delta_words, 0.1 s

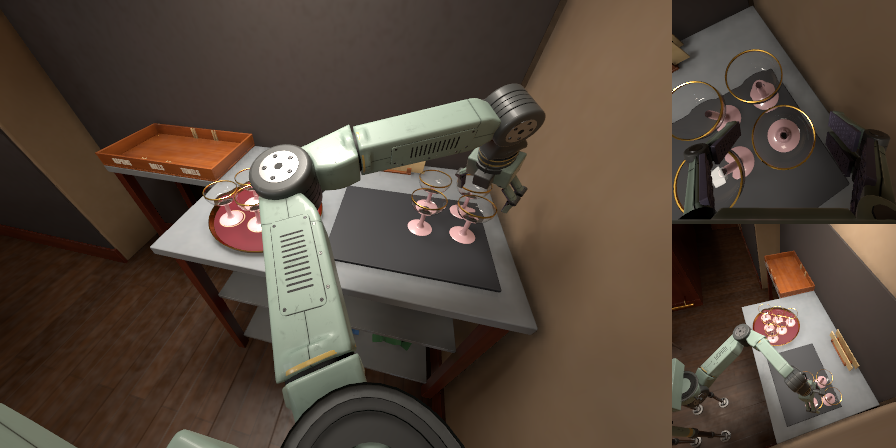R 359 355 478, 36 87 35, 70 0 -72, 102. Camera 508, 0 69 72, 100 0 0

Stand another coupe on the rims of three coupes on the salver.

R left 1 down 8 away 1 tipaway 0
